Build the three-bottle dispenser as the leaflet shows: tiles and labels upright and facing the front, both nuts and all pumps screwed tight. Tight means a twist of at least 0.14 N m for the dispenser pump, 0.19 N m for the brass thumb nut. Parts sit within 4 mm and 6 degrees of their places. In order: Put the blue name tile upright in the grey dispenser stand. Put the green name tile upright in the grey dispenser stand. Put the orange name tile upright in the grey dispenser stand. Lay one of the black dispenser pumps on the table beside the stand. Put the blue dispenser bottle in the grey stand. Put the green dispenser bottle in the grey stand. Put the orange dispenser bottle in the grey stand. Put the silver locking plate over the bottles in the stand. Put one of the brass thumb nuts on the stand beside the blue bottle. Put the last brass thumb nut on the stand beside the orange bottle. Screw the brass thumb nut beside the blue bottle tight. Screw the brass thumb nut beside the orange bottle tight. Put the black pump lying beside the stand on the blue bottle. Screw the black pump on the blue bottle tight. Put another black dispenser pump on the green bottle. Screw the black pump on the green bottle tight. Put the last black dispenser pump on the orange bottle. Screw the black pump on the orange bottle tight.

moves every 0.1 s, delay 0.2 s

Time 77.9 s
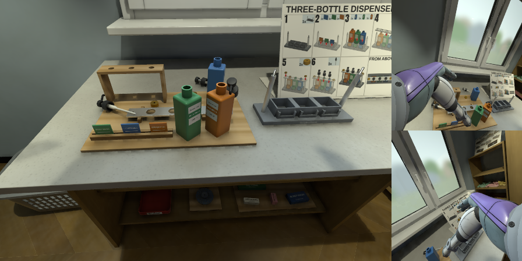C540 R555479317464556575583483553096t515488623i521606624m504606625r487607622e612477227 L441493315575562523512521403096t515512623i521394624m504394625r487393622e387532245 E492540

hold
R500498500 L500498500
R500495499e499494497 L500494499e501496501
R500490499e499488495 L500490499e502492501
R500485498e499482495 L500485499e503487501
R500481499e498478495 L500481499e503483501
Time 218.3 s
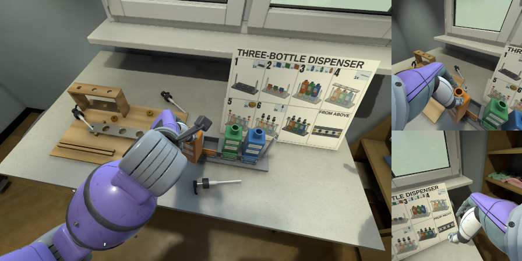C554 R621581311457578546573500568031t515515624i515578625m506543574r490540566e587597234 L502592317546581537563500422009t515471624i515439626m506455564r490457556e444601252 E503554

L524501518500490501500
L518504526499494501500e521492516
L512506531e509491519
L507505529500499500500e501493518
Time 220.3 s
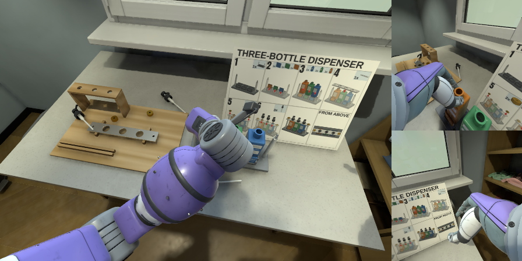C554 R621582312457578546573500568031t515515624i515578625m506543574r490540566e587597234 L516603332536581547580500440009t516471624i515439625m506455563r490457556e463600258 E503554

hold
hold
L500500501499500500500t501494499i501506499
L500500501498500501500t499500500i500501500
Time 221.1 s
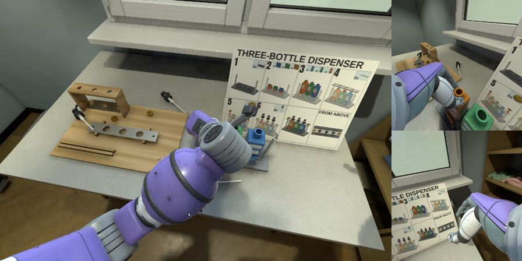C554 R621582312457578546573500568031t515515624i515578625m506543574r490540566e586597234 L516606332536581546580499440012t516473624i515437626m506455563r490457556e462600258 E503554

L500485500t500508500i500490500m500501504r500502504
L500481500t499507500r500503506
L500483500t499504500i500494499m500502507r500503507
L500488500m500500506r500501506
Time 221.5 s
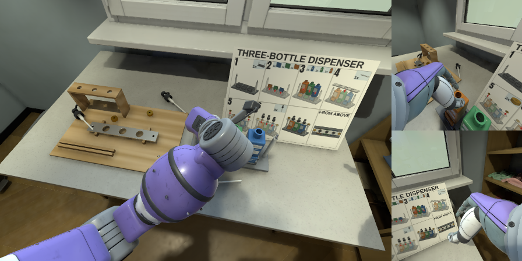C554 R621582311457578546573500568031t515515624i515578625m506543574r490540566e587597234 L516601332536581547580499440020t516478624i515431626m506456565r490458558e463600259 E503554

Lm500500506r500500504
Lm500499504
Lr500500501
Lr500500501
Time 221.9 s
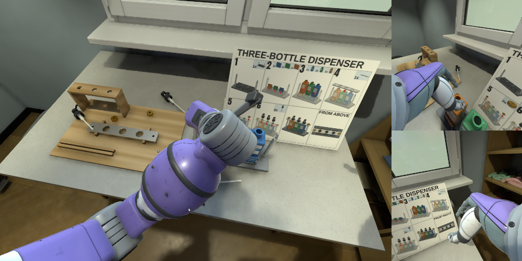C554 R621582311457578546573500568031t515515624i515578625m506543574r490540566e587597234 L516597332536581547580499440023t515480624i515427625m506457572r490460565e464599261 E503554

L499500500t500503500i500496500
L494500501500502500500t500508500i500491500
L487500503500504501500t500509500i500491500
L476500506500508501500e470501501
L466500508500512501500e456500499
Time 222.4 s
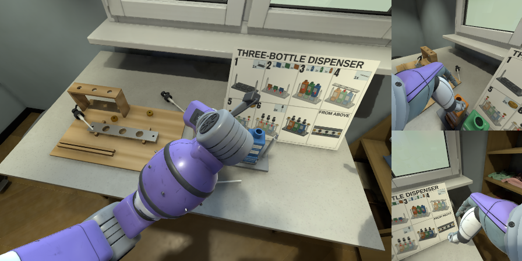C554 R621582311457578546573500568031t515515624i515578625m506543574r490540566e587597234 L514597332537581546579499438032t515485624i515421625m506456574r490460566e463599261 E503554

L455500510499515501500e443497496
L448500511499518501500e436492493
L446499512500519501500e432486490
L445500512500519501500e431479488
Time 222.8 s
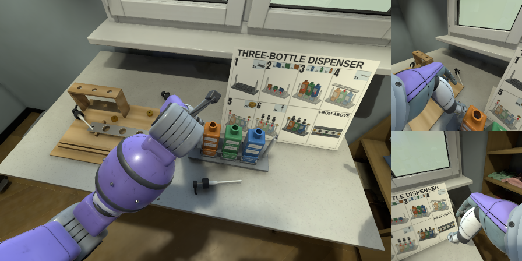C554 R621582312457577546573500568031t515515624i515578625m506543574r490540566e587597234 L499597336543582538566500425038t515489624i515417625m506456574r490460566e446599260 E503554

L447502512500519501500
L447505512499519501500
L451511511499519501500
L453519511500519501500
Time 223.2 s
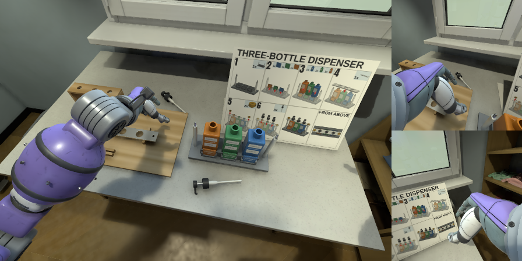C554 R621582311457577546573500568031t515515624i515578625m506543574r490540566e587597234 L476598340550583524542501409038t515490624i515417625m506456574r490460566e418590255 E503554

L455526510500519501500
L457532510499519501500
L457535510499518501500
L459535510500517501500
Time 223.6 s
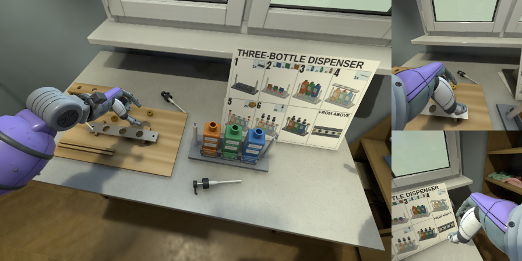C554 R621582312457577546573500568031t515515624i515578625m506543574r490540566e587597234 L457606344553584509515501401038t515490624i515417625m506456574r490460566e400577250 E503554

L463532509500516501500
L470527508500514501500
L480518505500510500500
L488512503500507500500
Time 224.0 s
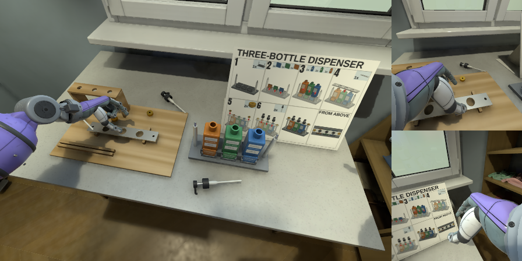C554 R621582311457578546573500568031t515515624i515578625m506543574r490540566e587597234 L441620347553585495491500400038t515490624i515417625m506456574r490460566e396570253 E503554

L494505501
hold
hold
hold
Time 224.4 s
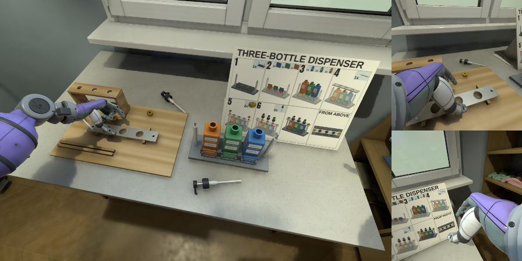C554 R621582311457578546573500568031t515515624i515578625m506543574r490540566e587597234 L436624348553585491482500402038t515490624i515417625m506456574r490460566e398572256 E503554

L500503500
L500505500
L501507500
L501510500
L500514499
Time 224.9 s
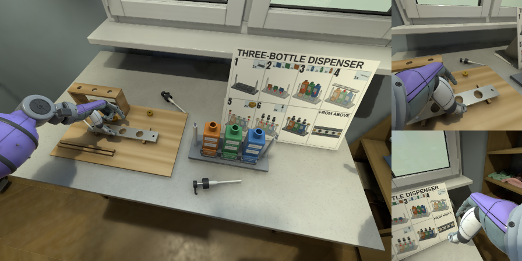C554 R621582311457578546573500568031t515515624i515578625m506543574r490540566e587597234 L436625348552585491483500402038t515490624i515417625m506456574r490460566e399573256 E503554

L500516499
L500515500500501501500
L500512500
L501508500
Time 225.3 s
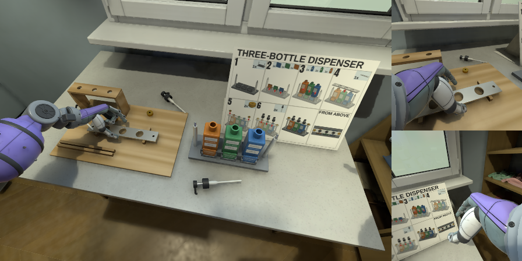C554 R621582311457578546573500568031t515515624i515578625m506543574r490540566e587597234 L436631348552585491483500402038t515490624i515417625m506456574r490460566e401575257 E503554

L500505500
L500503500
hold
L500500500
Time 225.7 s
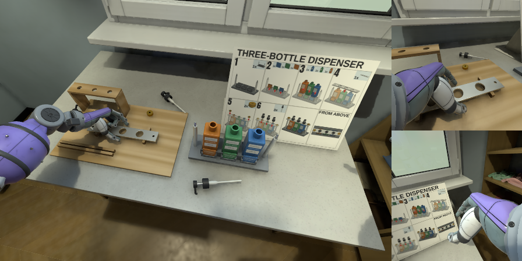C554 R621582311457578546573500568031t515515624i515578625m506543574r490540566e587597234 L436635348551585490482500402038t515490624i515417625m506456574r490460566e403577257 E503554

hold
Lt500495500i500503500
Lt500493500i500505500
Li500505500
Lt500496500i500505500
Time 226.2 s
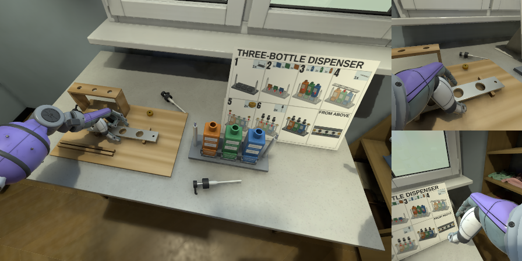C554 R621582311457578546573500568031t515515624i515578625m506543574r490540566e587597234 L436635348551585490482500402035t515487624i515419625m506456574r490460566e403577257 E503554

Lt500497500i500505500
Lt500497500
Lt500496500i500504500
Lt500496500i500499500
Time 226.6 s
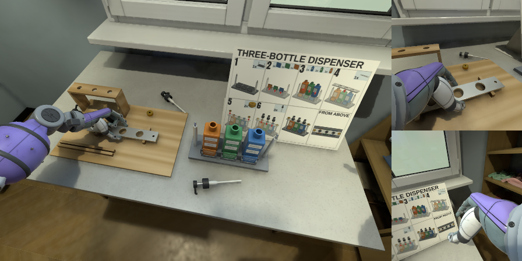C554 R621582311457578546573500568031t515515624i515578625m506543574r490540566e587597234 L436635348551585490482500402026t515481624i515425625m506456574r490460566e403577257 E503554

Li500502500
Lt501490498i501510498m500500498r500500498
Lt501483496i502519496m500500497r500500497
Lt501481495i502520495m500500497r500500497
Lt501481495i502521495m500500497r500500497
Lt501481495m500500497r500500497
L502500500m500500497r500500497
L504500499m500500497r500500497
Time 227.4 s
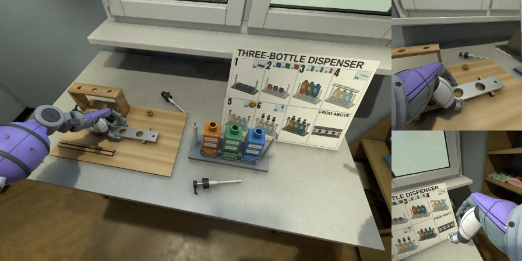C554 R621582311457578546573500568031t515515624i515578625m506543574r490540566e587597234 L436635348551585490482500402022t515478624i515427625m506456570r490460562e403577257 E503554

L508499498
L510499498t502480495m500500497r500499497
L513499498
L515499497
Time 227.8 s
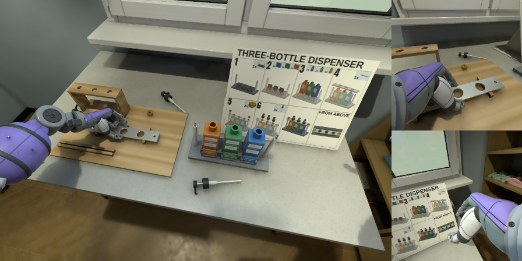C554 R621582311457578546573500568031t515515624i515578625m506543574r490540566e587597234 L438635348551585490482500402022t515479624i515427625m506456567r490460559e403577257 E503554

L516499497m500499498r500499499
L516498497
L516497498
L514495498
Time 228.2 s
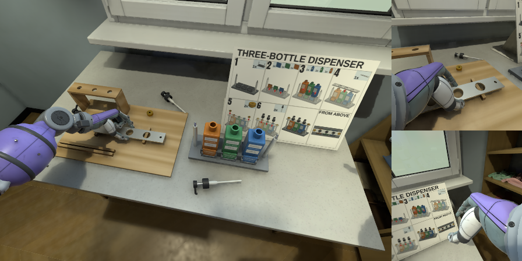C554 R621582311457578546573500568031t515515624i515578625m506543574r490540566e587597234 L444634346551585490482500402022t515478624i515427625m506456564r490458556e403578256 E503554

L513492498
L510489497
L510485496
L511481494
